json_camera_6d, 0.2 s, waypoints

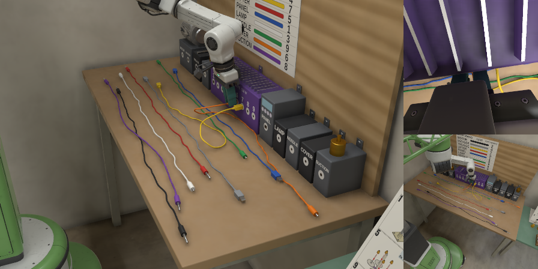R 99 -114 1567, 20 82 53, 38 43 -82, 12. Base. Camera 1553, -2 -88 -48
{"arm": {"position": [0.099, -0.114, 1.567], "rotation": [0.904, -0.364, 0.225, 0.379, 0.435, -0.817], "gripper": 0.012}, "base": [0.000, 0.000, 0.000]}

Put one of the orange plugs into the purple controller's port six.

{"arm": {"position": [0.096, -0.114, 1.566], "rotation": [0.906, -0.358, 0.228, 0.378, 0.438, -0.815], "gripper": 0.027}, "base": [0.000, 0.000, 0.000]}
